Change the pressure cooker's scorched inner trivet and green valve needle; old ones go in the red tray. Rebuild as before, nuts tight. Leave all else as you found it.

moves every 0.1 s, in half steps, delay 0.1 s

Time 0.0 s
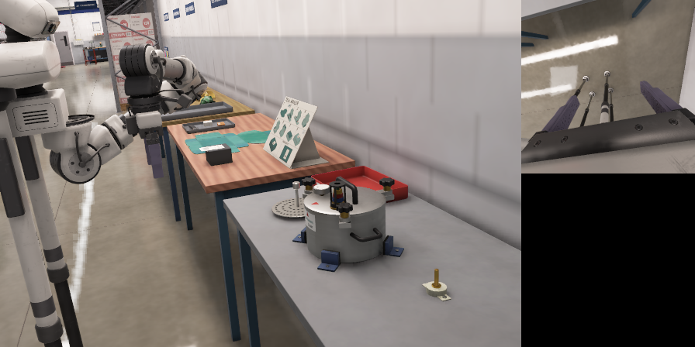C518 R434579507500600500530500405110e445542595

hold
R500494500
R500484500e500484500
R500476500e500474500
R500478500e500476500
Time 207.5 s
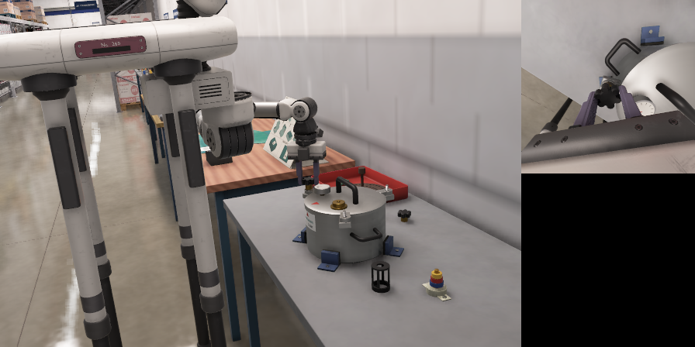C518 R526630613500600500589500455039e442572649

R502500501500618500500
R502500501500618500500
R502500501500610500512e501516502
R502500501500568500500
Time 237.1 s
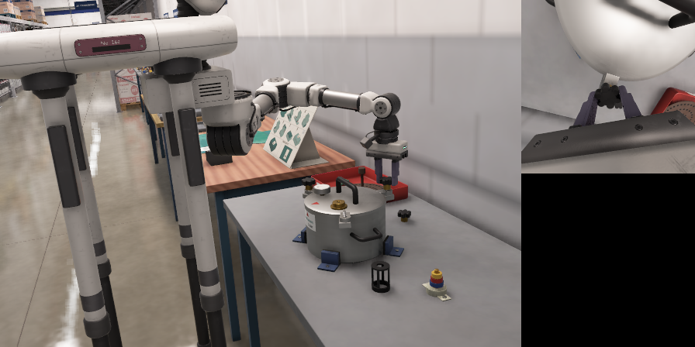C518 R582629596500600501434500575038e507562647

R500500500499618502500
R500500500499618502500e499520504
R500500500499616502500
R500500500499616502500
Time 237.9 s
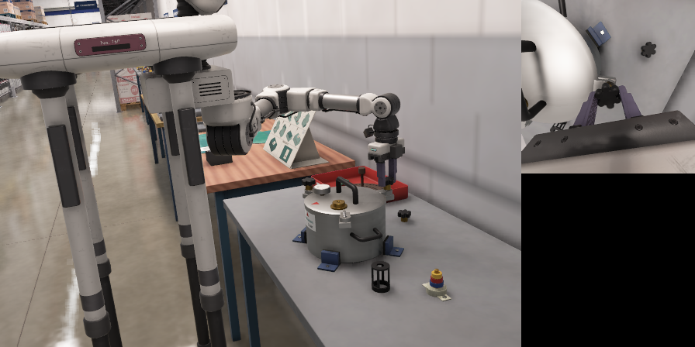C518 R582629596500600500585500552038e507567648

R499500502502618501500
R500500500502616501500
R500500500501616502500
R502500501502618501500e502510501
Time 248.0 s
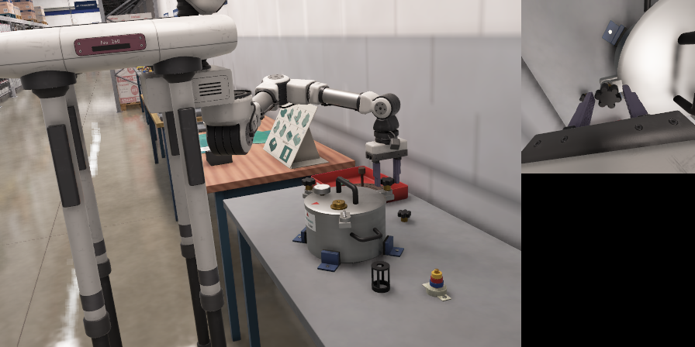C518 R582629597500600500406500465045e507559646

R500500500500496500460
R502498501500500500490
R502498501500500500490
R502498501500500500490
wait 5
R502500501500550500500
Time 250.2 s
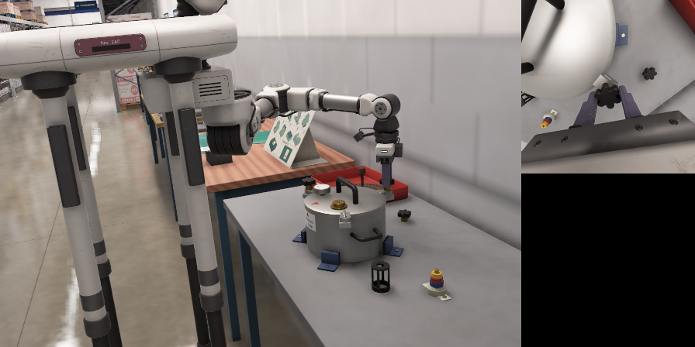C518 R582630596500600500555500583039e507567648

R499500502500618500500
R499500502500618500500
R499500502502618501500
R499500502502616501500e502512501
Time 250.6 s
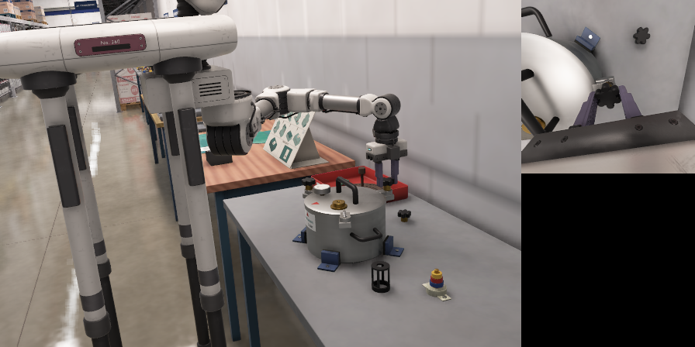C518 R582630596500600500599500511039e507568648

R499500502500616500500
R499500502500618500500
R502500501500618500500
R502500501500618500500
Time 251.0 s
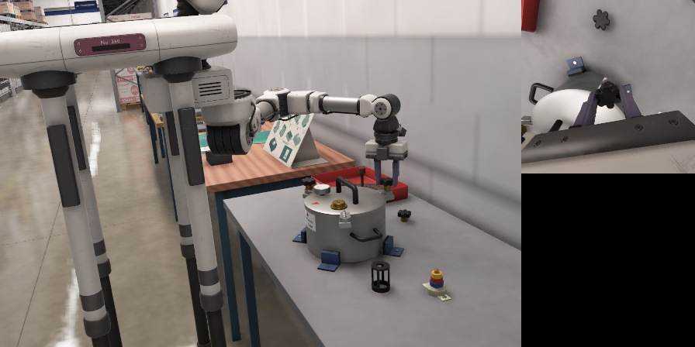C518 R582630596500600500579500439039e507570648

R502500501500618500500
R502500501500618500500
R502500501500610500512
R502500501500568500500
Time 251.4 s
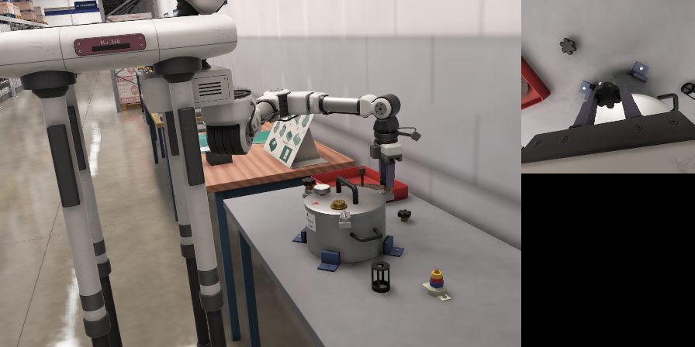C518 R582630596500600500496500400039e507570648

R502500501500524500500
R502500501500504500500
hold
hold
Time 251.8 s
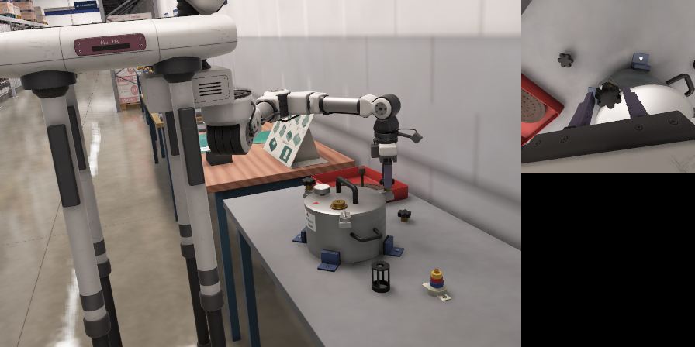C518 R582630597500600500484500401051e507571648

R500500500500492500500
R500500500500452500500e502504499
R500500500500408500500
R499500498500386500500
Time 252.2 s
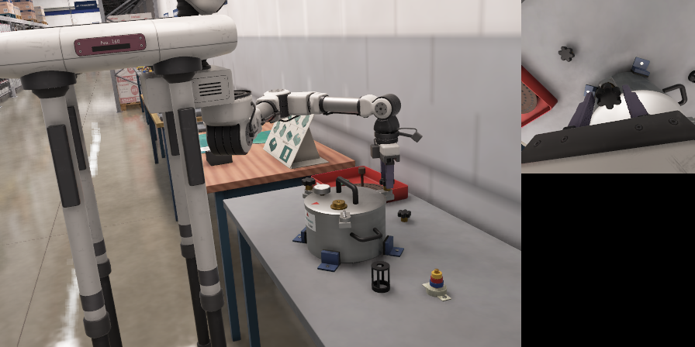C518 R583630597500600500519500402051e507571648

R498498499500382500500
R500500500500384500500
R500500500500384500500e500498500
R500500500500382500500
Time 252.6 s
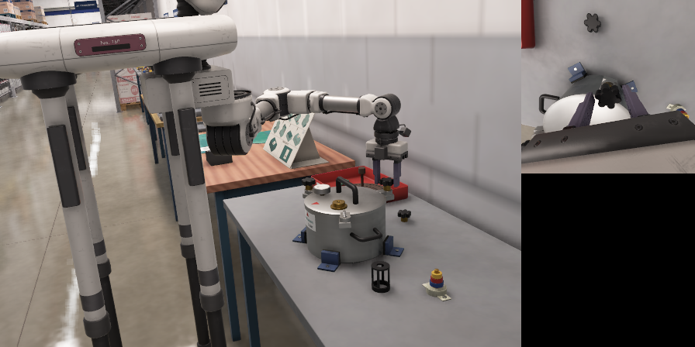C518 R582630597500600500581500442051e507569648

R500500500500382500500
R500500500500382500500
R500500500500384500500
R500500500500384500500
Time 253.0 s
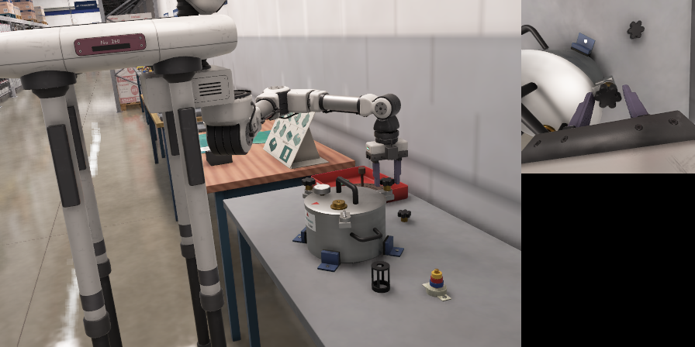C518 R582630596500600500593500536051e507568648

R500500500500382500500e500498500
R500500500500382500500
R500500500500382500500
R500500500502384501500
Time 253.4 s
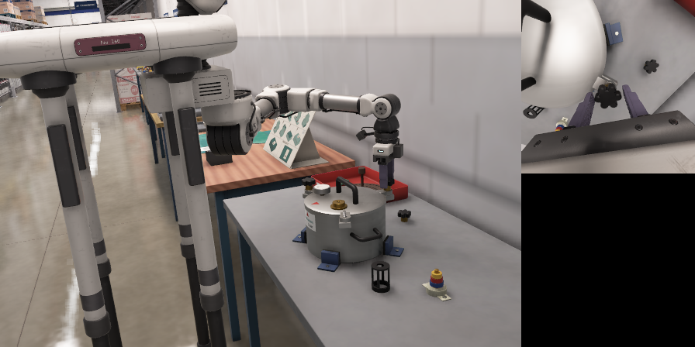C518 R582630597500600500532500595051e507566648

R500500500502384501500
R500500500500382500500
R500500500501382498500e498494499
R500500500501384498500
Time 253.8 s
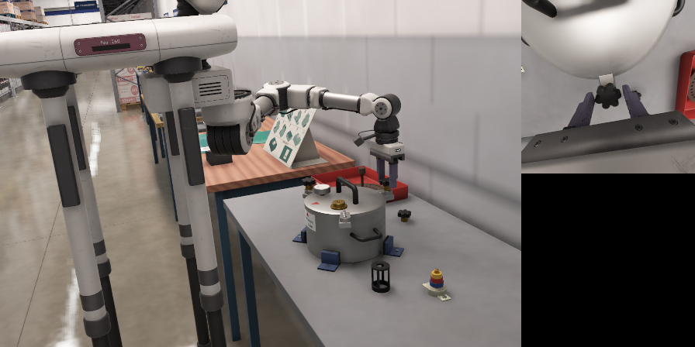C518 R582630596500600500448500586051e507564647

R500500500500384500500
R500500500500382500500
R500500500500382500500
R500498500500382500500e500492500
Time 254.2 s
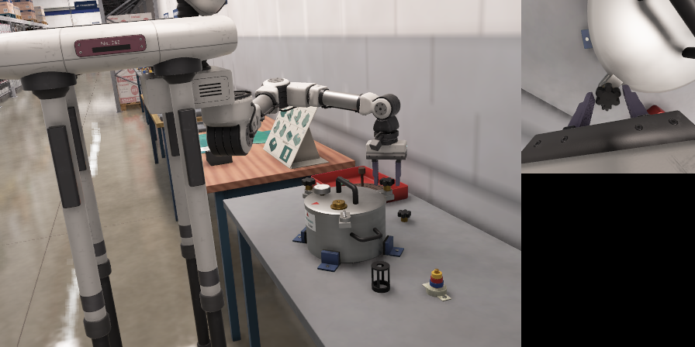C518 R582630596500600500401500516051e507561647

R500500500500390500460
R500500500500432500460
R500500500500476500460
hold
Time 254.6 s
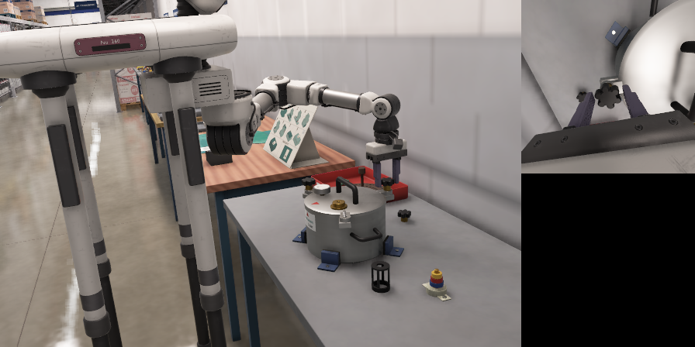C518 R582630596500600500407500464050e507560647

R500500500500500500460
R500500500500500500490
R500500500500500500490
R500500500500500500490
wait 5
R500500500500546500500
R500500500500594500500
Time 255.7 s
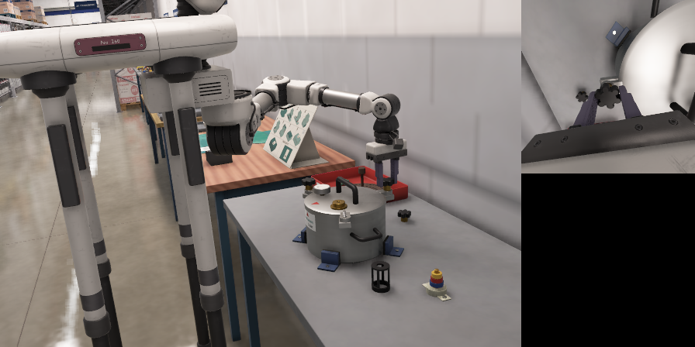C518 R582630596500600500407500464039e507560647

R500500500500612500500
R500500500500612500500
R500500500500612500500
R500500500500612500500e502516501
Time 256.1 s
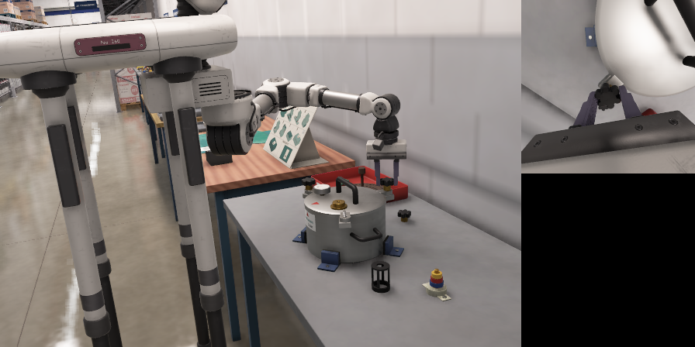C518 R582630596500600500407500537039e507562647

R500500500500612500500
R500500500500612500500
R500500500500614500500
R500500500500614500500
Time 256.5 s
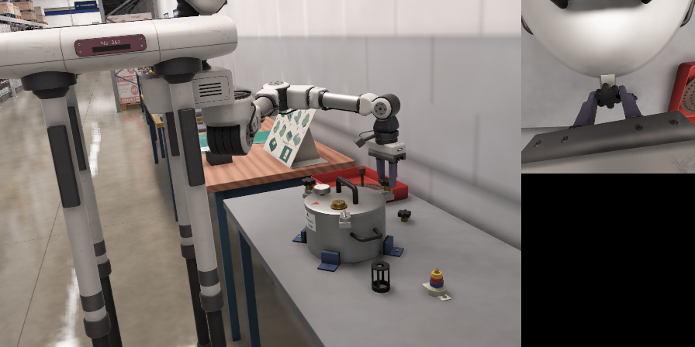C518 R582630596500600500475500597039e507565647

R500500500500612500500
R500500500500612500500
R500500500500612500500
R500500500500614500500e502514501
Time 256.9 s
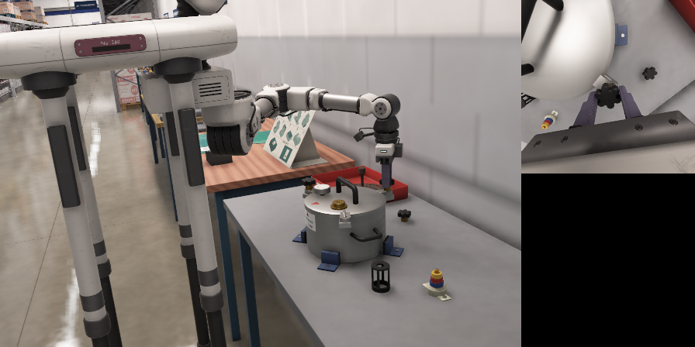C518 R582630596500600500547500588039e507566648

R500500500500614500500
R500500500500612500500
R500500500500612500500
R500500500500612500500
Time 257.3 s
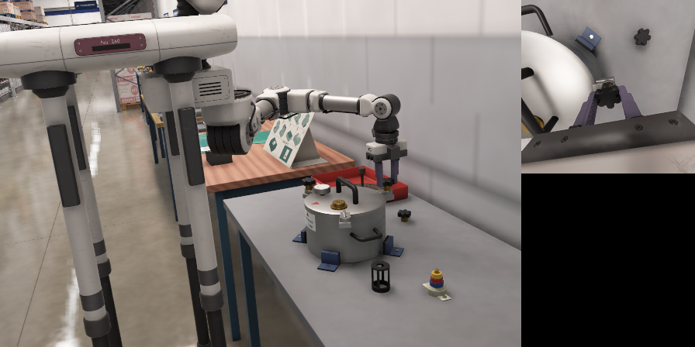C518 R582630596500600500597500524039e507568648

R500500500500614500500
R500500500500614500500
R500500500500612500500e502510501
R500500500500604500500
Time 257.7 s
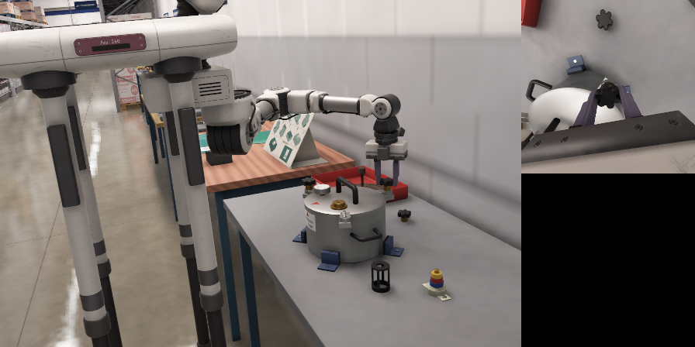C518 R582630596500600500577500436039e507570648

R500500500500568500500
hold
hold
hold
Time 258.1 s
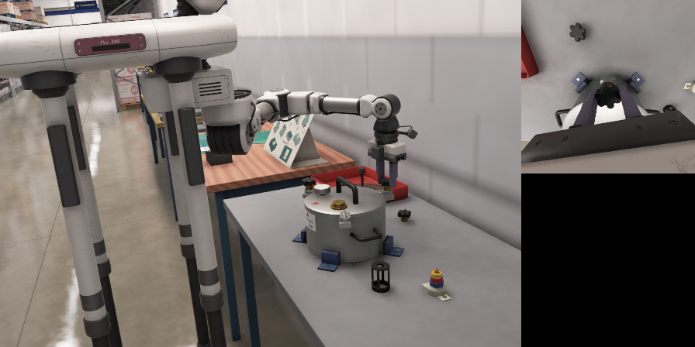C518 R582630596500600500548500412039e507570648

R500500500500508500513
hold
R500500500500506500500
hold
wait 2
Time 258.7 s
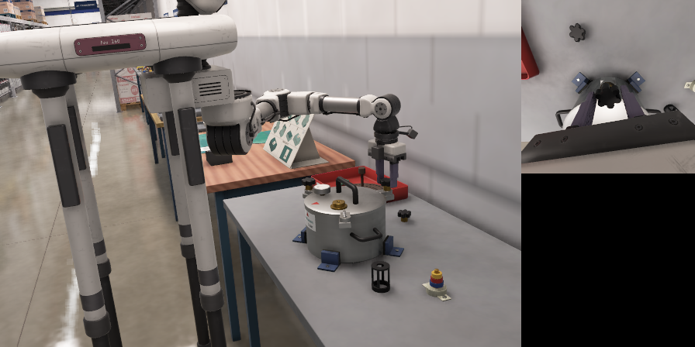C518 R582630596500600500547500412052e507570648

hold
hold
R500486500
R502470501500498500503
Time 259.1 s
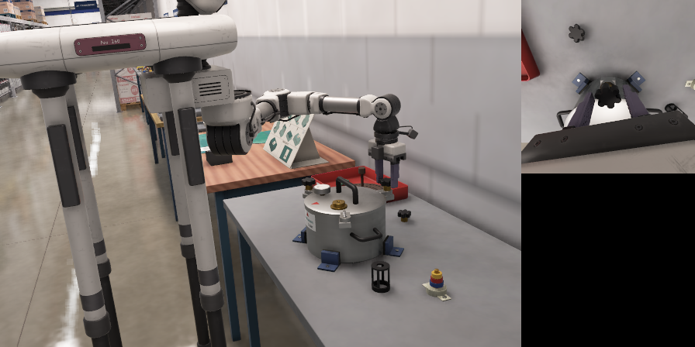C518 R582630596500600500546500411052e507570648

R505456506500490500500
R511450514500478500500
R523458530500446500500
R534474546500416500500
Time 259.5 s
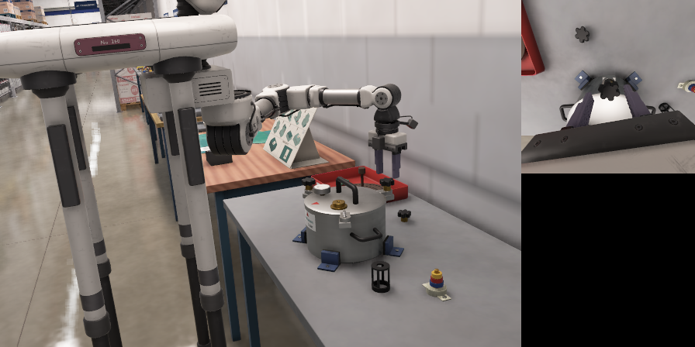C518 R583621598500600500553500415055e507566647

R542492554500402500500
R544510557500398500500
R542532556500398500500
R542550554502400501500
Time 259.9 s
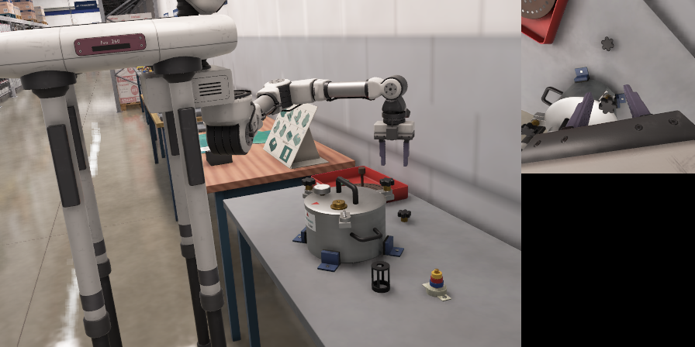C518 R592619608500600500595500468055e509563646

R540568549502408499500
R533582543501422498500
R523594534501440498500e513552498
R518598524501456498500
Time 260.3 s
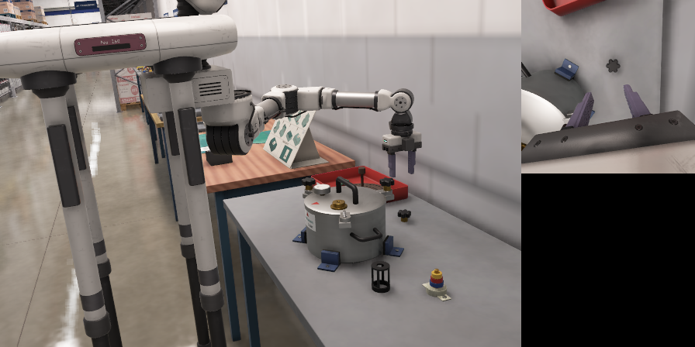C518 R600633619500600500594500534055e513569645

R512598516501472498500
R506592508500484500500
R503570503500492500500
R502544501
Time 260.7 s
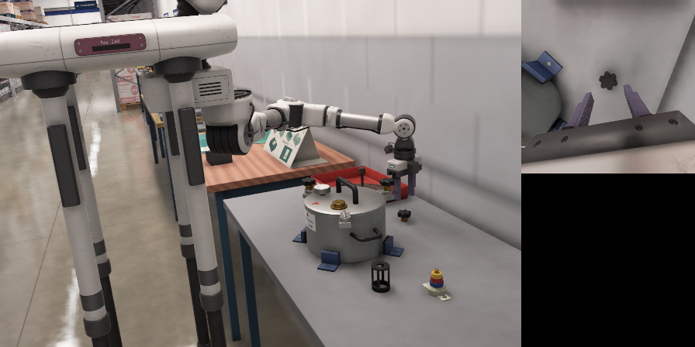C518 R603653623500600500583500556055e516580644

R499520502
hold
hold
hold
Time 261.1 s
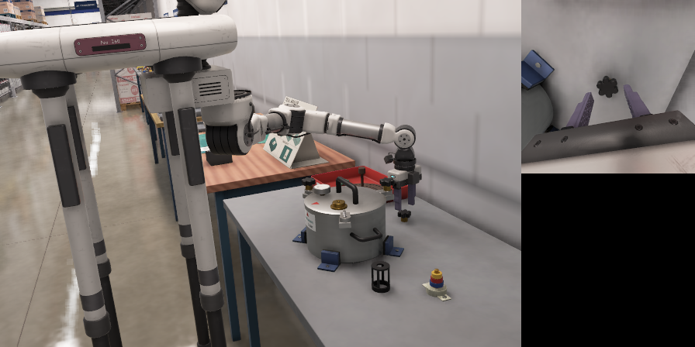C518 R603659623500600500582500557055e516583643

R499514502502504501500
R497530503502510501500
R498538501
R500534500
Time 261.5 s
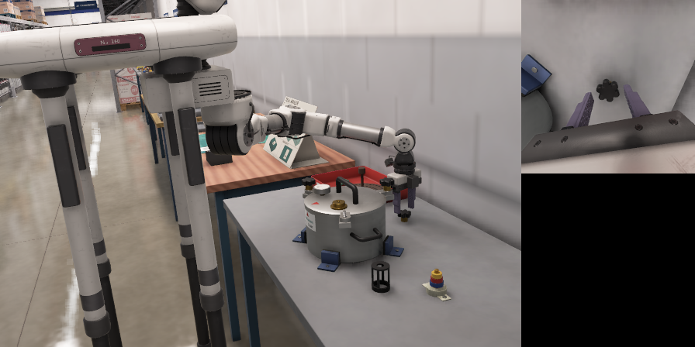C518 R603663624500600501585500553055e517584643

R500520500
hold
R500500500
R500500500500500500460
R500500500500500500460
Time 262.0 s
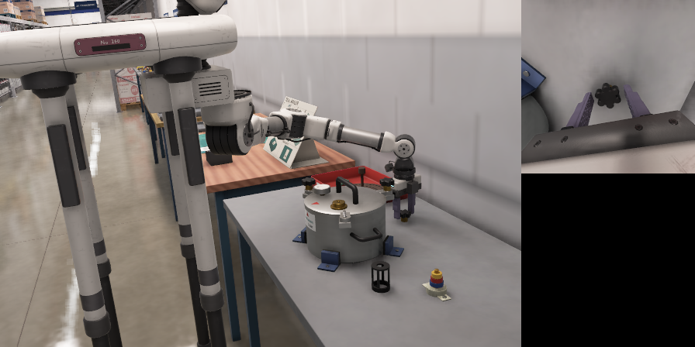C518 R603667624500600501585500553055e517586642

R500500500500500500460
hold
R500500500500500500460
R500500500500500500490
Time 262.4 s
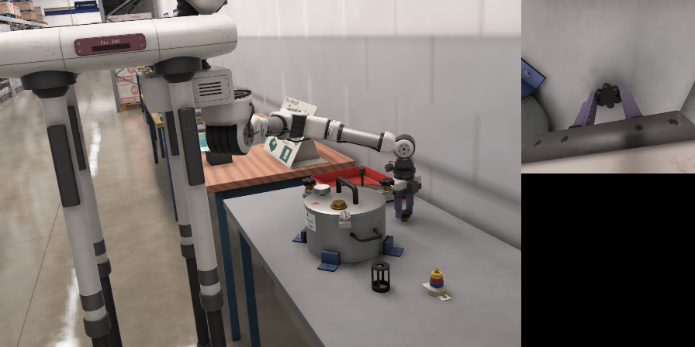C518 R603667624500600501585500553039e517586642

R500500500500500500490
R500500500500500500490
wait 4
R500486500
R500466500
R499436498500498500500
R494414492500494500500
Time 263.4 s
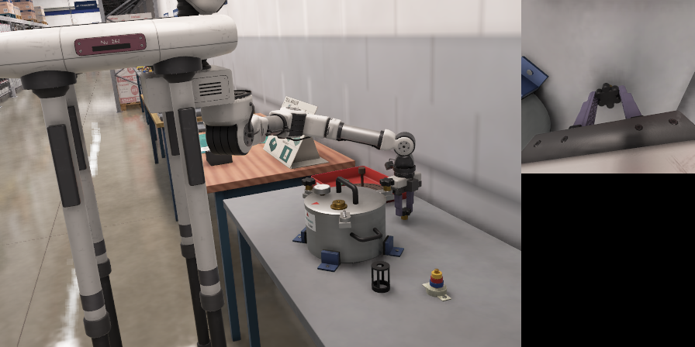C518 R603662624500600501585500553038e516583643

R491400489500490500500
R486398483498484499500e485456510
R479402473498478499500
R472406467499472502500
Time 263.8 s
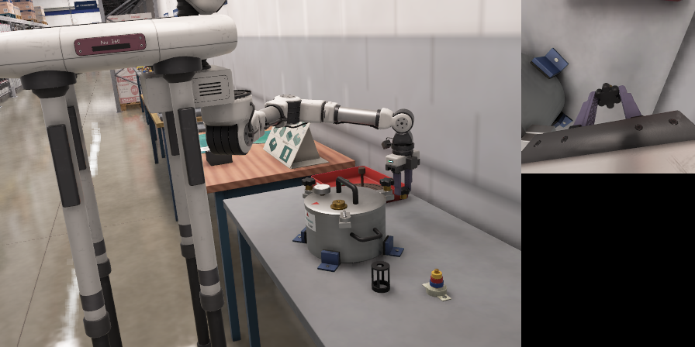C518 R601644621500600501580499560038e514575645

R466410459499464502500
R460418451500456500500
R453428442500450500500
R448436437499444502500
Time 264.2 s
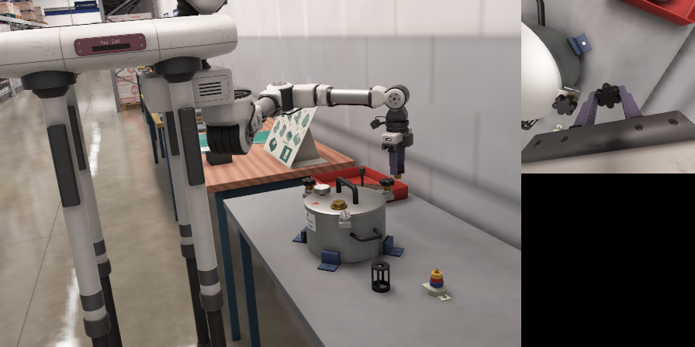C518 R592622611501600501558499581038e508561647

R445446432499438502500
R440456428500434500500
R437466425498432499500
R435474422498430501500
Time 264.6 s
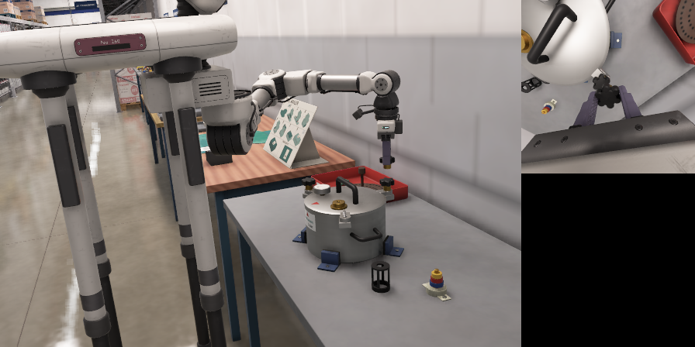C518 R581612598500600501522499598038e505554646

R435482418498428501500
R435488418500428500500
R435496418500428500500e505480491
R433500417498426501500e515498492
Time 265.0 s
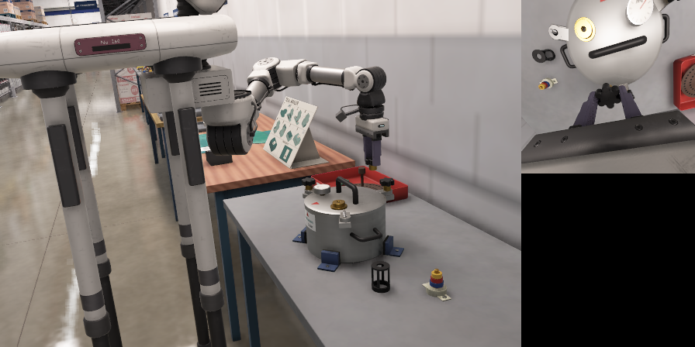C518 R567608581500600501470499595038e502545645

R435508418498426501500e525508493
R436512420500428500500e535504487
R437518423500432500500e539494480
R443522431499438502500e545506482
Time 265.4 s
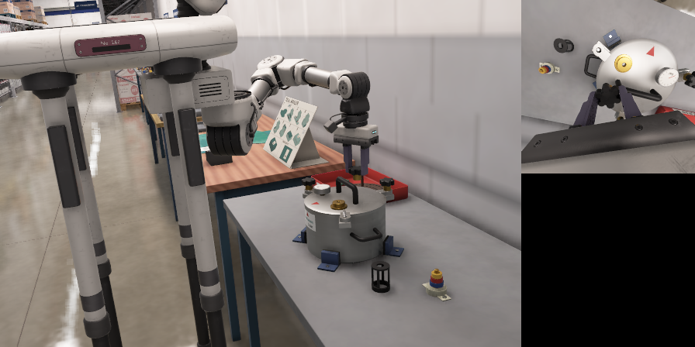C518 R552610564500600501425500566038e507545642

R458522450498454501500e538512486
R477518470498472499500e524506490
R489510486500488500500
hold
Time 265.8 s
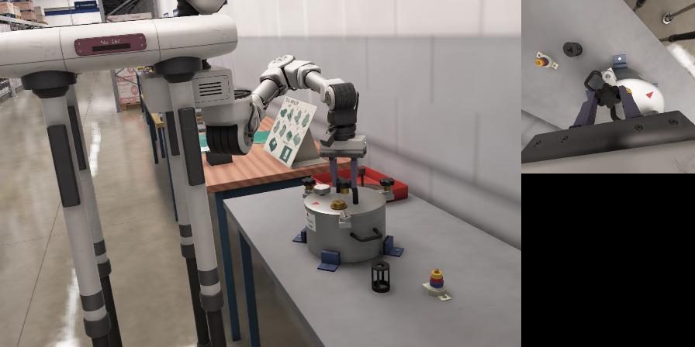C518 R543614553500600500407500536038e515545639

hold
hold
R500514500
R501530498
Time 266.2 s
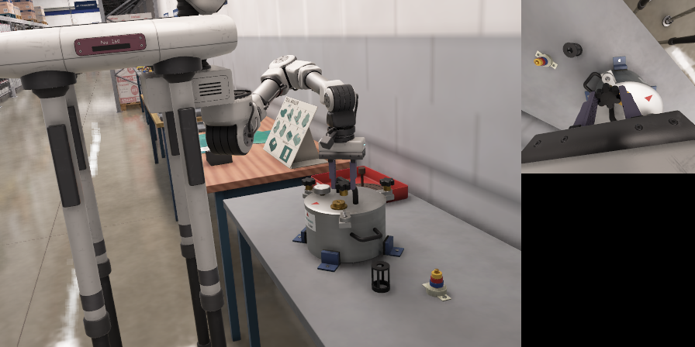C518 R543615553500600500407500535038e515545639

R501542498
R502546501
R500540500
R500530500
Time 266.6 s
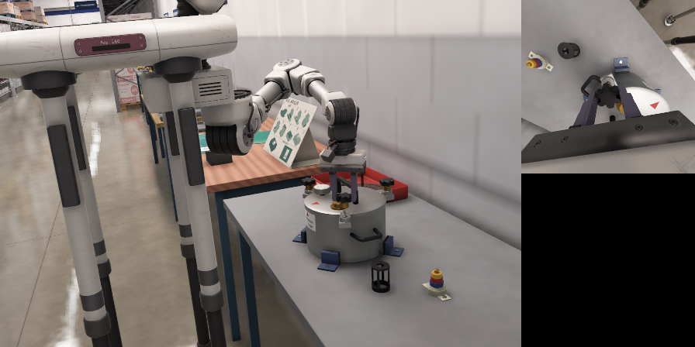C518 R543625553499600500407499536038e518549638

R500522500
R500518500
R500510500
hold
